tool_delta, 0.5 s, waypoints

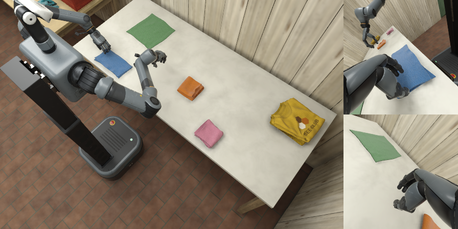R -149 1325 1023, -1 100 0, 45 0 89, 32, tips 17 23 123, 26 71 125, 6 71 125, -15 71 121. L -546 1381 1193, 8 100 -6, -77 10 63, 44, tips 17 -17 124, 26 -77 125, 6 -77 125, -15 -77 121. Base. Camera 2230, -4 90 44, 100 4 0

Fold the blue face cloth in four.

R491507499499500500499t500499500i500500500m500500500r500501500 L499500503500501503499t500499500i500499500m500500500r500500500 B500500500
